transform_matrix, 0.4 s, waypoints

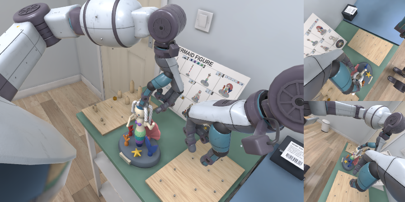R 518 -59 272, 0 -2 -100, 19 98 -2, 8, tips 21 38 153, 23 78 155, 9 54 92. L 581 164 233, -51 22 -83, -76 34 56, 28, tips 21 -24 153, 22 -91 155, 9 -54 93. Camera 239 -167 609, 57 56 -60, 74 -67 8
right matrix: -0.981 0.192 -0.002 0.518 0.192 0.981 -0.019 -0.059 -0.002 -0.019 -1.000 0.272; gripper: 0.008; thumb: 0.021 0.038 0.153; index: 0.023 0.078 0.155; middle: 0.009 0.054 0.092
left matrix: -0.405 -0.757 -0.514 0.581 -0.914 0.338 0.223 0.164 0.005 0.560 -0.829 0.233; gripper: 0.028; thumb: 0.021 -0.024 0.153; index: 0.022 -0.091 0.155; middle: 0.009 -0.054 0.093

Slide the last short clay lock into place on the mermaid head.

right matrix: -0.981 0.192 -0.002 0.518 0.192 0.981 -0.019 -0.058 -0.002 -0.019 -1.000 0.272
left matrix: -0.404 -0.757 -0.513 0.579 -0.915 0.338 0.223 0.166 0.005 0.559 -0.829 0.223; gripper: 0.017; thumb: 0.021 -0.025 0.153; index: 0.022 -0.091 0.154; middle: 0.009 -0.055 0.093
